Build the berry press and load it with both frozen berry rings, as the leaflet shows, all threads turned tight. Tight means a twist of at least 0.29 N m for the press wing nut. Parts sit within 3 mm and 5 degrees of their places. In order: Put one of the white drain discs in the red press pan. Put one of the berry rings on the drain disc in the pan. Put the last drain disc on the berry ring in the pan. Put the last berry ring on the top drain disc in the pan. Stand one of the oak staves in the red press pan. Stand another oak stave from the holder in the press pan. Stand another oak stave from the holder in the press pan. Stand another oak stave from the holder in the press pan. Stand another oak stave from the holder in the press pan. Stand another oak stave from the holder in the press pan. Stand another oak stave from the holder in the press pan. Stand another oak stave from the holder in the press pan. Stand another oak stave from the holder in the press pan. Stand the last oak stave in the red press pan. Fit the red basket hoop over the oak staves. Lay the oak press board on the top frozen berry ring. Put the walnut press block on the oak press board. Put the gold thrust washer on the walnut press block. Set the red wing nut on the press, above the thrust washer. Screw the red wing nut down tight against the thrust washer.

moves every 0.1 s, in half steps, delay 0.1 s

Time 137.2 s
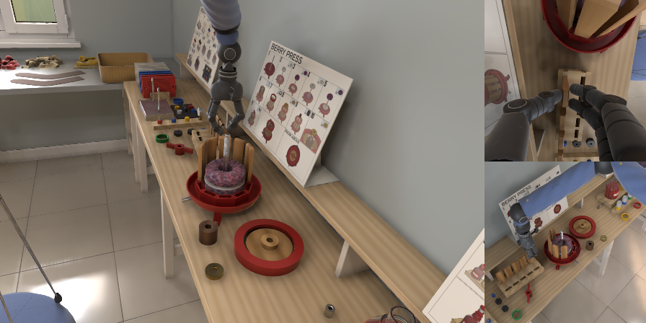C530 R495628526500600500404500471011t500483677i515517678m485516678e480493429

Rt500504498i500498499m500497498
R498498501t500509496i500494498m500493497
Rt500515493i500491496m500489495
R498484501i500490496m500489496
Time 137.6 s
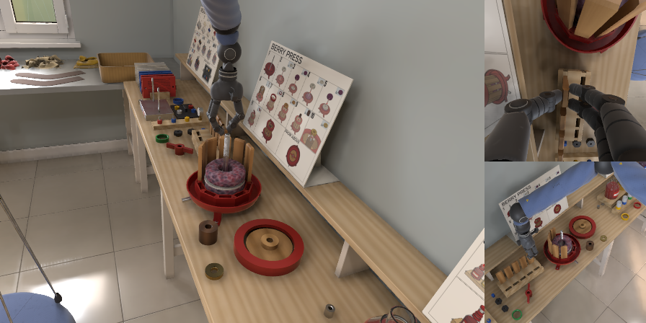C530 R495628526500600500404500471008t500485676i515515678m485515678e480493429

R496458502t500514494m500488496
R496434500i500490496
R495420498
R494410492500498500500
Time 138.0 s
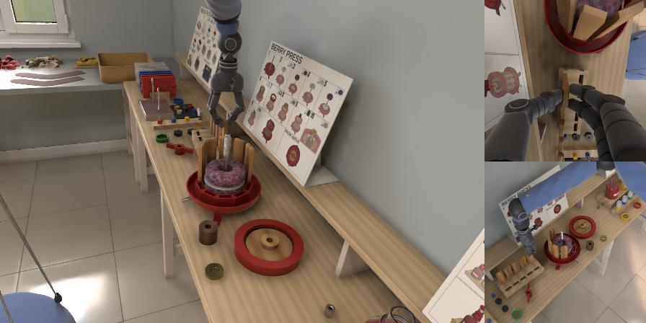C530 R495618526500600500404500471007t500485676i515515678m485514678e480488427

R487402480e497440473
R478402466498498501500
R469406450498498501500
R463420436498498501500
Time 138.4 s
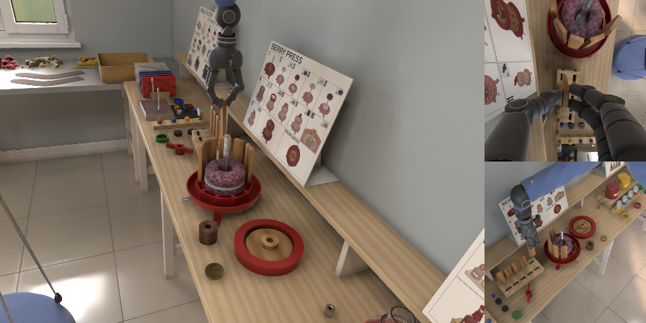C530 R492598521501600500405501470007t500485676i515515678m485514678e479475419

R458432425498496501500
R453442420e501464419
R451452415499498503500e499470415
R449460411499498503500e498478413
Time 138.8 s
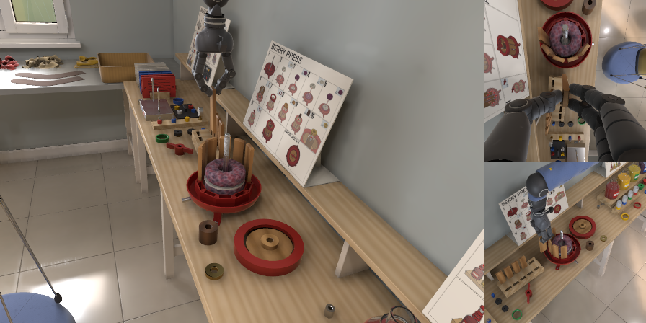C530 R483585504501600501405501468007t500485676i515515678m485514678e480465402

R449468409498498501500e498484411
R448476407498498501500e497494414
R451486404e489478415
R459504404497496503500e484472420
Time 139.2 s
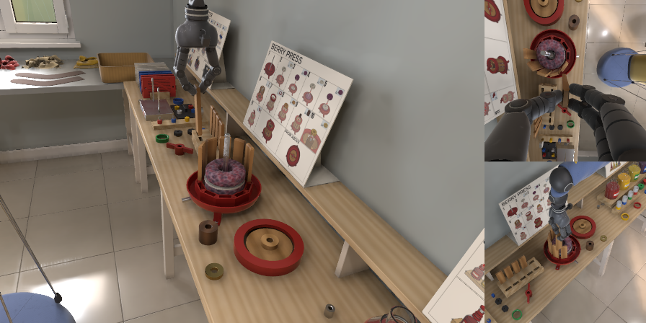C530 R473579484501600501406502466007t500485676i515515678m485514678e479460382

R471528410499494503500e492504423
R492556427e507550431
R515582450498496501500
R531594477
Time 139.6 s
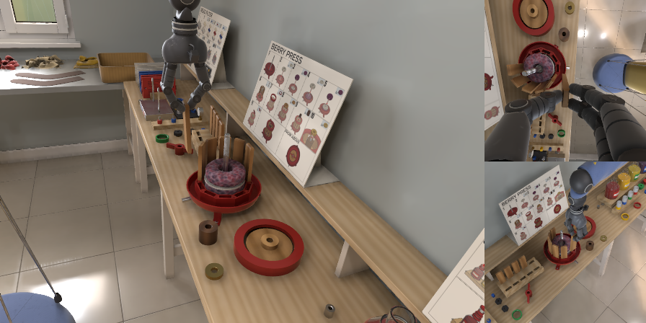C530 R469585468501600501407501464007t500485676i515515678m485514678e477461366

R539592500498498501500
R535578509e515550519
R524558509499498498500e511534515
R512534503e506520508
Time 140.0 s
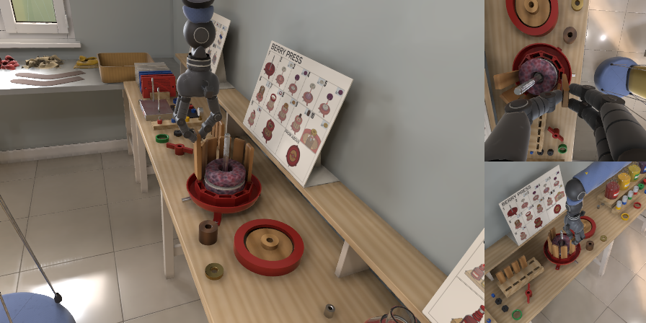C530 R478606466499600499407499462007t500485676i515515678m485514678e481473367

R503514501
hold
hold
hold
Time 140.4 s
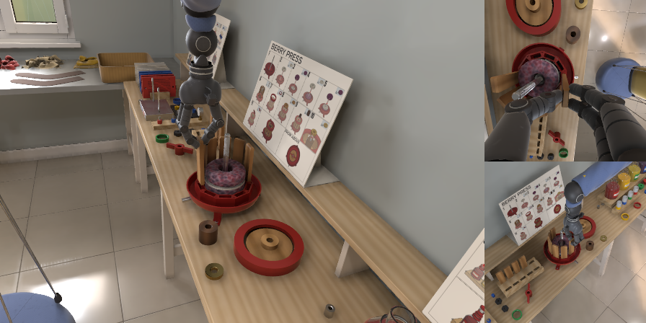C530 R479610466500600499408500461007t500485676i515515678m485514678e482476369

hold
hold
R502506504502498504500
R507514506501496506500
R506520504498498505500
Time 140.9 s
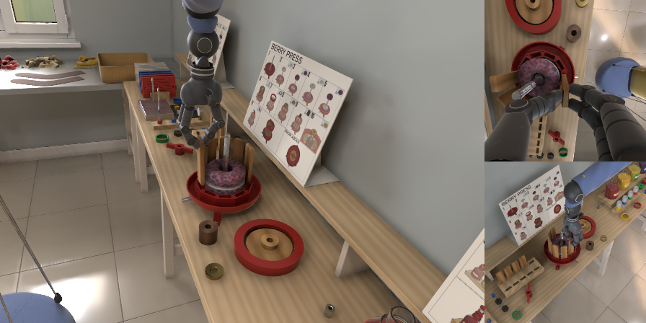C530 R480611467498600500408498461007t500485676i515515678m485514678e482476369

R502520505499500503500
R497522503
R496526500
R497528499
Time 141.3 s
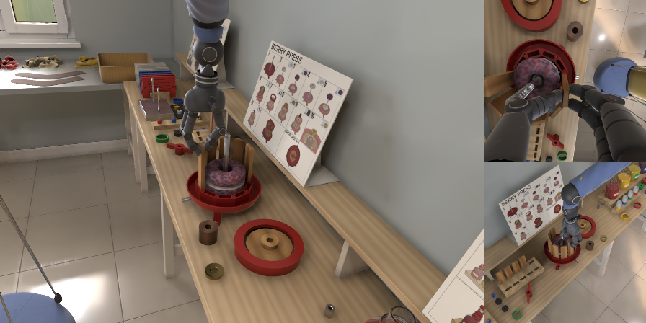C530 R480616467496600499408496460007t500485676i515515678m485514678e483480371

R498526501
R498514501
hold
hold
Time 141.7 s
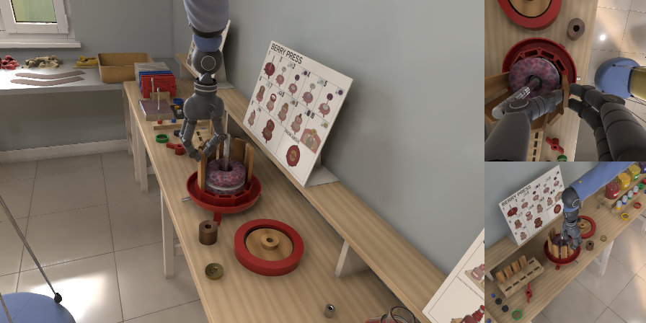C530 R480621467497600499408497460007t500486676i515515677m485514678e483483372

Rt500510496i500492497m500491496
Rt500503499i500497499m500497499
Rt500499500i500501500m500501500
R499494503t500498500i500502500m500502500
R500472504t500496500i500503500m500503500
R501446513t500495500i500504500m500504500e495470502
R506434543500504500500t500491500i500506500m500506500e496460530
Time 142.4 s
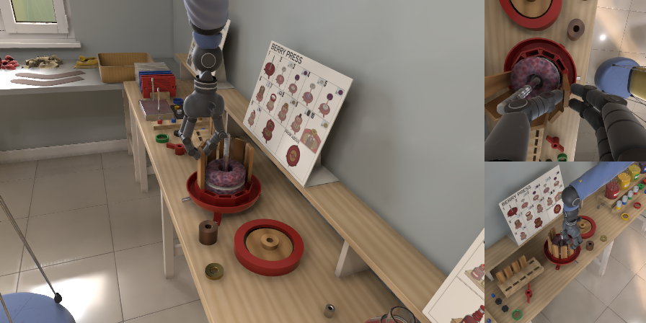C530 R481617468497600500408497460012t500483676i515518678m485518678e483482371

R508442577499506498500t500494500i500504500e501472565
R510462601e503488591
R513482608499504498500e503500600
R516492609499506498500m500500499e501508600
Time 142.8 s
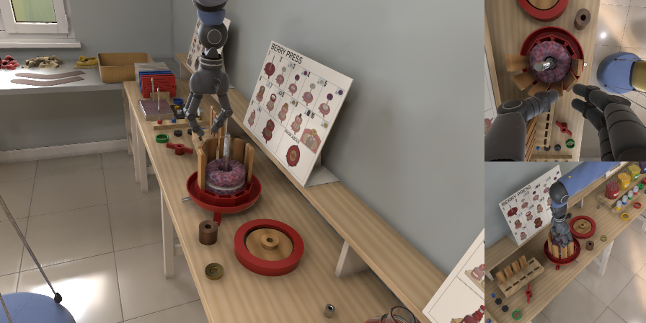C530 R483608485497600499407497463024t500476676i515523678m485523679e483475384

R516498609501506497500e497512602
R513502608501504497500e493514602
R513502608501504497500e489518603
R513506608501504497500e486520601
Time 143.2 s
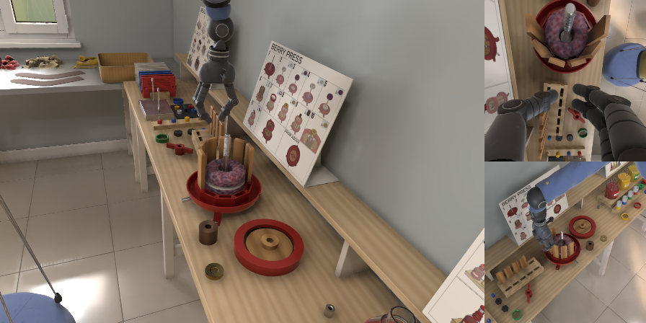C530 R487608508498600499406497466024t500476676i515523678m485523678e482477406

R513510608503504497500
R513516608503504497500
R513522597500506496500
R508530567
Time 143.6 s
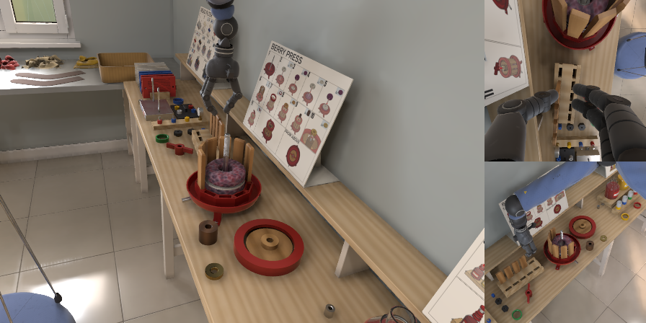C530 R490611532498600499405498470024t500476676i515523678m485523678e478481429

R502534534
R500522509
hold
hold
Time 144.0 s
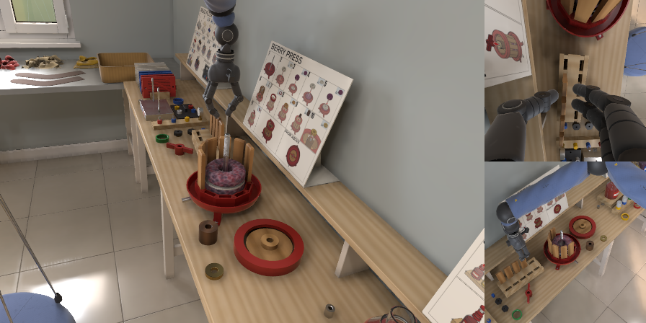C530 R492617539499600499404499471024t500476676i515523678m485523678e475487439

R496498502502500499500
hold
hold
hold
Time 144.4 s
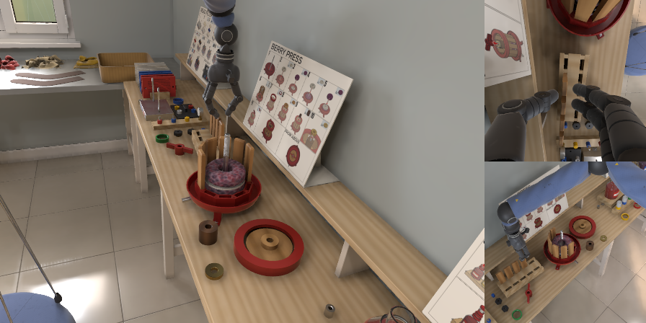C530 R491617539500600500404500471024t500476676i515523678m485523678e476487439

hold
R497496499
hold
R497496499
hold
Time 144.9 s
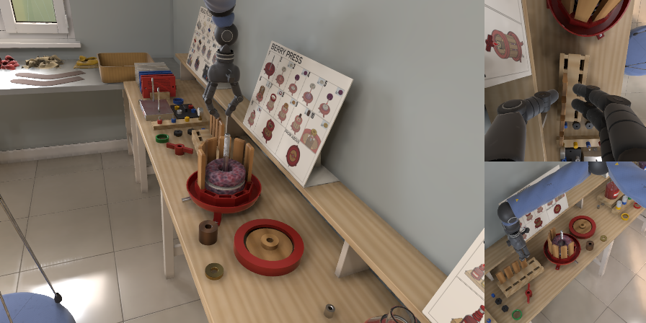C530 R492617538500600500404500471024t500476676i515523678m485523678e476487438

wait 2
R497512499
R497528499
R497536499
R498534501
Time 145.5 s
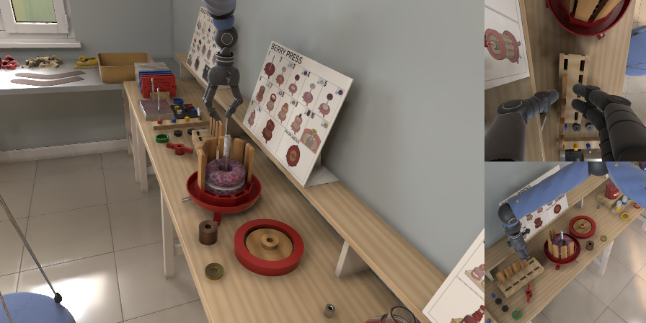C530 R492620538500600500404500471024t500476676i515523678m485523678e476489439

R496530502e496518515
R496522502e497516512
R496508502
R497502499
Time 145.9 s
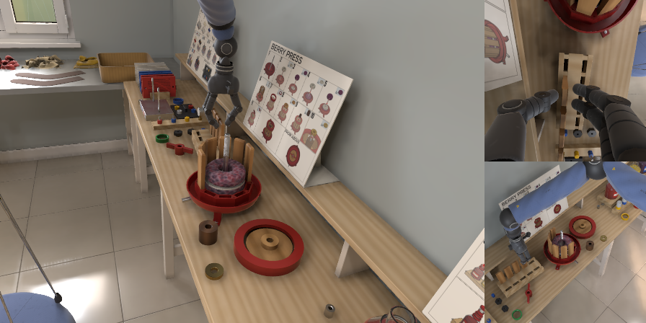C530 R492627538500600500404500471024t500476676i515523678m485523678e475493440

hold
hold
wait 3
R496498502
hold
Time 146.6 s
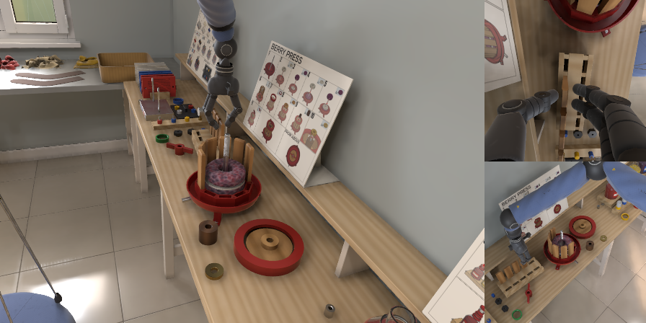C530 R492628538500600500404500471024t500476676i515523678m485523678e476493440

R496498502
R496496502
hold
Rt500504500i500496500m500497500
Rm500496500
Rt500504500i500496500
Rt500504500i500495500m500496500
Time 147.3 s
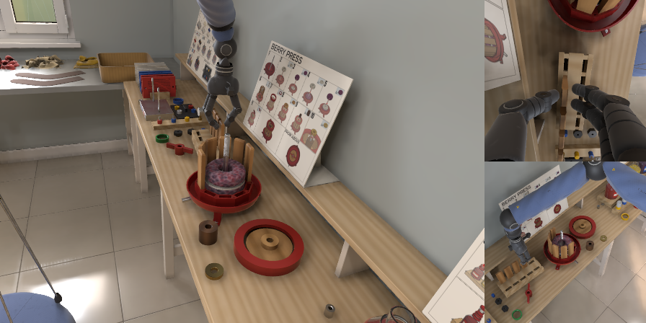C530 R491628538500600500404500471019t500479676i515520678m485521678e476493440

Rt500504500m500496500
Rt500504500i500495500m500496500
Rt500504500i500495500m500496500
Rt500499500i500499500m500496500
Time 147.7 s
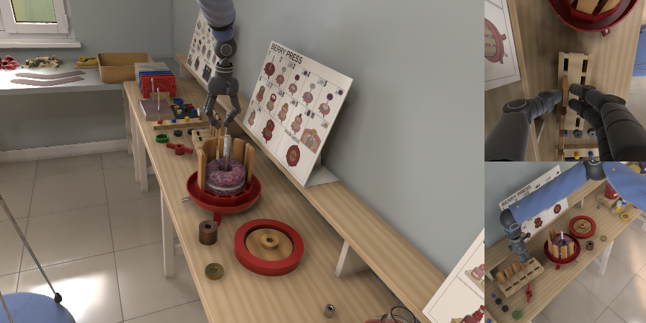C530 R492628538500600500404500471011t500483676i515516678m485517678e476493440

Rt500502499i500498499m500499500
Rt500508497i500494498m500495498
Rt500514494i500491496m500492496
Rt500515494i500490496m500491496
R498494501i500489496m500490496
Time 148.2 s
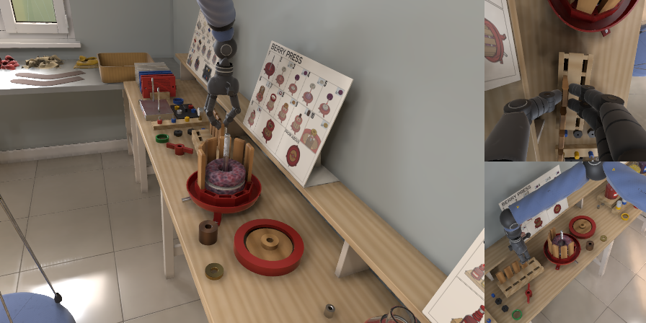C530 R492628538500600500404500471008t500484676i515514678m485514678e476493440

R498472501
R498448501
R497428499500502500500
R498418496500504500500
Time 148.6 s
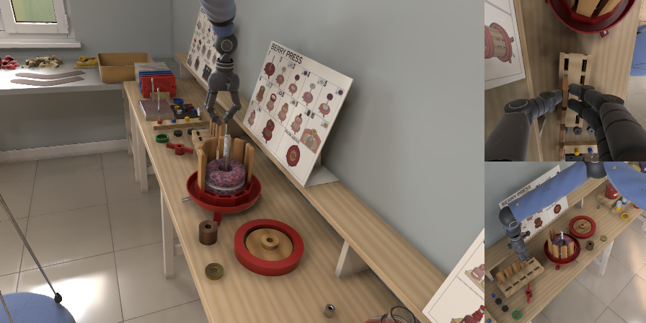C530 R492623539500600500404500471007t500485676i515514678m485514677e476490439

R507408486499508498500
R515404474498512501500e500446471
R523406459498512501500
R533416446498512501500
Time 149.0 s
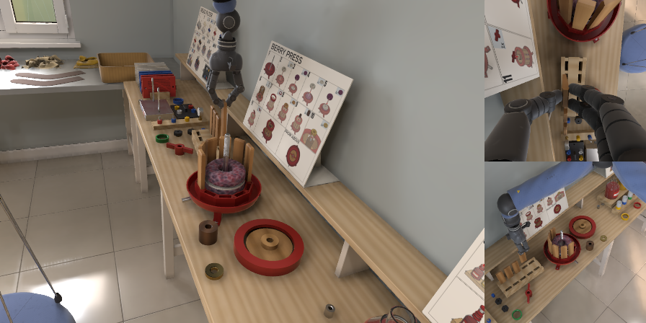C530 R493607536501600500403501475007t500485676i515514678m485514677e476479433

R538430433498512501500
R544438426498512501500
R546448422500512500500
R547456420500512500500e507478433
